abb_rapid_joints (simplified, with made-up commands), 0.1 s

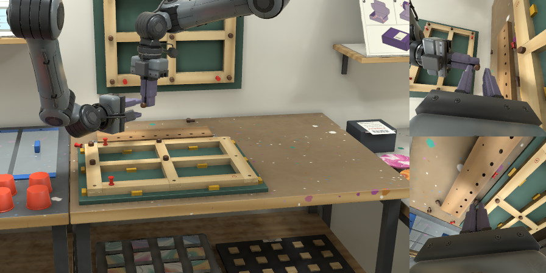R joints 2 15 -38 89 -62 -70 -21, 279 -64 126, -4 8 -100, -87 -50 0, 6. L joints -13 11 -28 57 -40 38 63, 246 -11 123, 49 -86 -9, -4 8 -100, 26. Torso joints 787. Base. Camera -1243 595 608, 83 -46 -33, -48 -88 2
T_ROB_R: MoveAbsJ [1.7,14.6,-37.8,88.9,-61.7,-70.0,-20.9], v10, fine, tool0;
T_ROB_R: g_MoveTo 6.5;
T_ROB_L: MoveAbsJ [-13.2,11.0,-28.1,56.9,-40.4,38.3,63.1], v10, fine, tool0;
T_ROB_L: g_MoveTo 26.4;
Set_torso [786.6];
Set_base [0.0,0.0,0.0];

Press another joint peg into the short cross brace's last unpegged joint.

T_ROB_R: MoveAbsJ [1.7,14.6,-37.9,88.9,-61.6,-70.0,-20.9], v10, fine, tool0;
T_ROB_R: g_MoveTo 0.2;
T_ROB_L: MoveAbsJ [-11.8,9.3,-28.5,55.6,-39.7,37.3,63.0], v150, fine, tool0;
